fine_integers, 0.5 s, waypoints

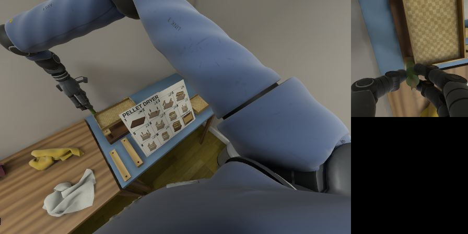R 746 310 971, -4 -3 -100, -99 -12 4, 7, tips 0 -15 176, 15 17 178, -15 12 177. Base. Camera 127 -25 1479, 57 -20 -80, -33 -94 0
74556,30991,97082,23182,-20482,-163,723,0,-1550,17610,1517,1650,17801,-1517,1197,17666,0,0,0

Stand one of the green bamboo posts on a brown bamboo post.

74570,30966,95939,23184,-20482,-163,0,0,-226,17079,1517,325,17280,-1517,697,17466,1,5,-1
